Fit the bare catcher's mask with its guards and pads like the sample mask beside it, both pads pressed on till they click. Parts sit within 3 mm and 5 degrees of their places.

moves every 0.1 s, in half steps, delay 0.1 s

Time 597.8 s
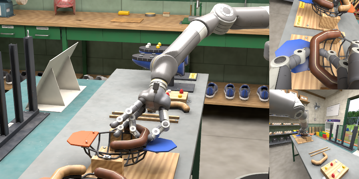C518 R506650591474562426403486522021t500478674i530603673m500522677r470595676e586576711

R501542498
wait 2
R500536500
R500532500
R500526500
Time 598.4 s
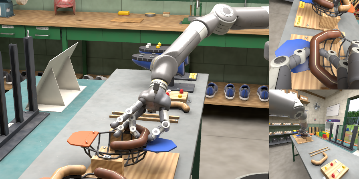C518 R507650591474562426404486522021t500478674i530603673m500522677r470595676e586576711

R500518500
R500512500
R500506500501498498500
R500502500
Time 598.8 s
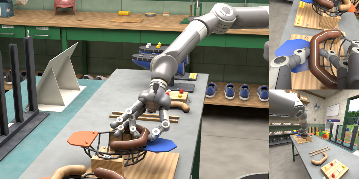C518 R507650591474563427403487522021t500478674i530603673m500522677r470595676e586575711

R500498500
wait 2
R501500498t500517493i500503498m500474489
Rt500501500i500501500m500499500
R500492500t500498500m500501500
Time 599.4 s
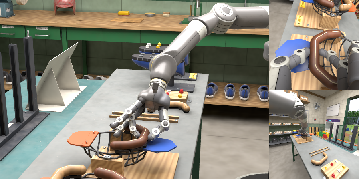C518 R506650591475563427403487522021t500478675i530603673m500522677r470595676e586575711

R500480500t500498500m500502500
R499458497t500497500i500500501m500502500
R500440500t500495500i500506496m500504500r500508496
R502434501t500494500i500512492r500519490
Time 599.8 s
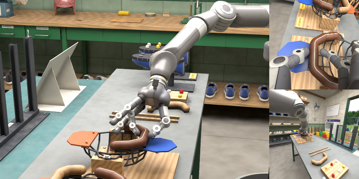C518 R506645590475563426403487521027t500475675i530604673m500525678r470595676e586572712

R500438500i500516488r500520488
R499452502i500513490r500516489
R500470500i500506495m500501500r500511492
R500486500i500505496r500508493
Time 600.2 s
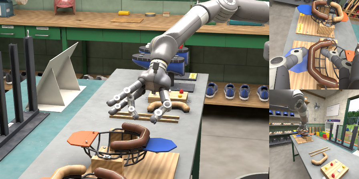C518 R507632591475563427403487521036t500469675i530615665m500529678r470615665e588563713

Rr500505496
Rr500504497
Ri500505496
Ri500505495r500502498
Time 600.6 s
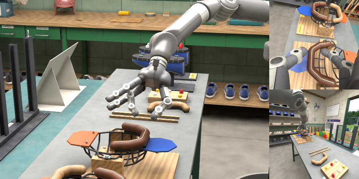C518 R507630591475563427403487521037t500469675i530619662m500529678r470622659e588562713

Rr500501499
Rt500496502i500502498m500503501r500499501
Rt500482506i500496503m500518505r500491508
Rt500460506i500488509m500533505r500479515
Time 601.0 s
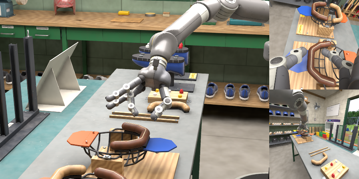C518 R506630591475563427403487521041t500467676i530619662m500531679r470624658e588562713

Rt500447500i500478513m500549500r500474517
Ri500483509m500544495r500478512
Ri500491504r500485507
Rt500487495i500500499m500512497
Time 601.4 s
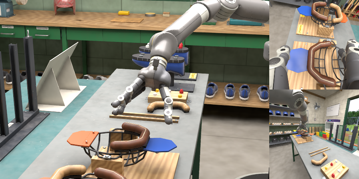C518 R506630591475563427403487521144t500417680i530593679m500584680r470597676e588562713

Ri500504497
hold
R502500505501498498500t500505499i500492498m500491500r500491501
R503502515503496499500t500511500i500489498m500488500r500487501
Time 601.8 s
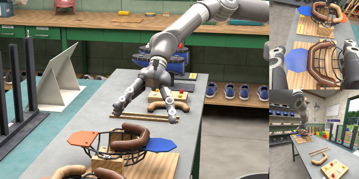C518 R507630591476563427403487521152t500409676i530589681m500590678r470591678e588562713

R505504532505490498500t500511500i500490497m500489500r500489500
R508506552507482495500t500509499i500496497m500490499r500490499
R512508575511474492500t500507499i500492498m500489499r500490499
R516510595515468492500t500506499i500489499m500489499r500489499
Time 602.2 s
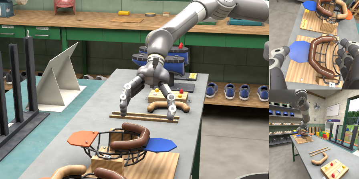C518 R508631600485567428401489510128t500422676i530576678m500574678r470574678e586561717

R519512608517464493500t500506500i500488500m500488500r500488500
R520512613520462493500t500507500i500487500m500487500r500488500e490506540
R522514614520460493500t500508500i500487500m500487500r500487500
R524514615521460495500t500509500i500487500m500488500r500488500
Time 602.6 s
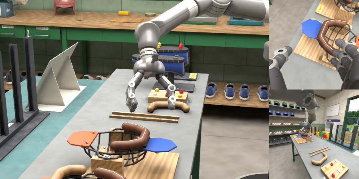C518 R513634624506577436402493482106t500429676i530561678m500559678r470560678e583561728

R525514614523460496500t500509500i500487500m500488500r500488500
R523514613523460496500t500510499i500488500m500488500r500488500
R521516612522460498500t500511499i500488500m500488500r500488500
R522514614522460501500t500511500i500488500m500488500r500488500
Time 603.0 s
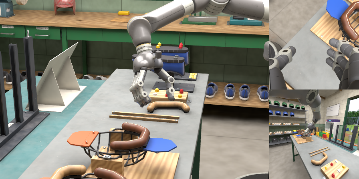C518 R518638649524585453411499454081t500439676i530545678m500544678r470545678e583559734

R523514613521460503500t500511500i500488500m500488500r500488500
R524514611522462505500t500512500i500495500m500495500r500495500
R524514611522462505500t500512500i500495500m500496500r500495500e508468532
R525514614521460507500t500512500i500496500
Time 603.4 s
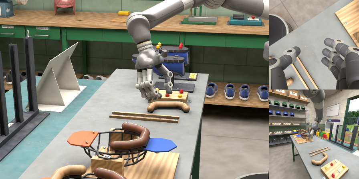C518 R524641674531592475428505430057t500452676i530534678m500533678r470534678e584553740

R525516614520460509500t500512500i500497500
R525514614519460511500t500503500m500498500r500498500
R526514612518460510500t500513497i500492498m500492498r500492498
R527514613517462511500t500502500i500500501m500500501r500499500
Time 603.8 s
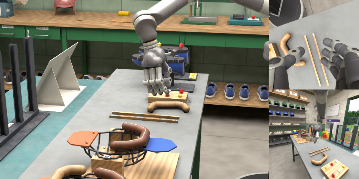C518 R529644700528596497451511413044t500463676i530531678m500530678r470530678e587543749

R526516612516462513500t500513497i500494499m500495499r500495499e531450548
R526518607515462515500t500500501i500503501m500503501r500504501e532454547
R522526594515462515500e530460537
R519534574512464516500m500504501
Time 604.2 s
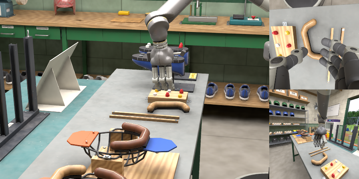C518 R534649725516598514477517404034t500470675i530528678m500528678r470528677e594532760

R515542552508470514500
R509542530506476510500m500501500
R504536514505484507500
R503526504503490504500
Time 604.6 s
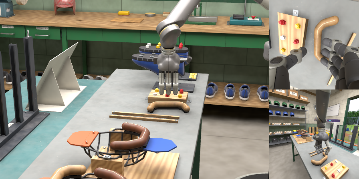C518 R537657735503598522496522402039t500468675i530530678m500530678r470531678e598528764

R502514501501496503500
hold
hold
hold
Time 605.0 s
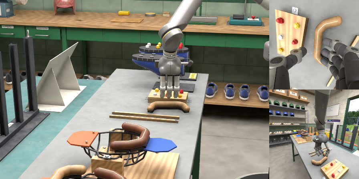C518 R537660735501597523499523403039t500468675i530530678m500530678r470531678e597529764

hold
R499512502502500501500
R497528501
R497542501504500500500
R497550501504500500500
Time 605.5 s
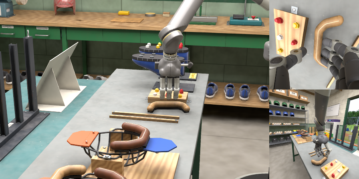C518 R537663735500597523499523403039t500468675i530530678m500530678r470531678e596530763

R500546500e481532494
R500534500502500501500e487524500
R500520500
R500512500
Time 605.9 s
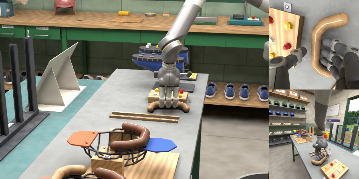C518 R536673736500597526498526403039t500468675i530530678m500530678r470531678e592537761

hold
hold
hold
Rt500504500i500495500m500495500r500495500
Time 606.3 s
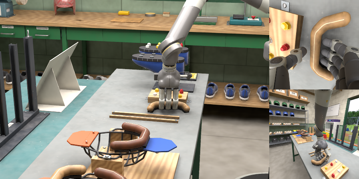C518 R536674736500597526498526403039t500468675i530530678m500530678r470531678e591538761

hold
Rt500504500i500495500m500495500r500495500
Rt500504500i500495500m500495500r500495500
Rt500504500i500495500m500495500r500495500
